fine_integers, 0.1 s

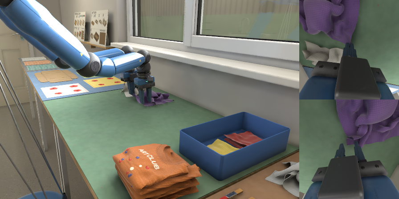R 652 -43 816, 8 1 -100, 100 -4 8, 32. L 652 105 822, 9 -2 -100, -100 1 -9, 2. Base. Camera 32 -1035 1209, 52 80 -32, 84 -54 0
65188,-4268,81557,22261,21503,1051,3194,65173,10484,82195,-21740,21925,-1260,183,0,0,0

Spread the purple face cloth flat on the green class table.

65138,-4234,80976,22478,21363,1009,3194,65154,10484,82196,-21739,21924,-1263,222,-2,-14,2
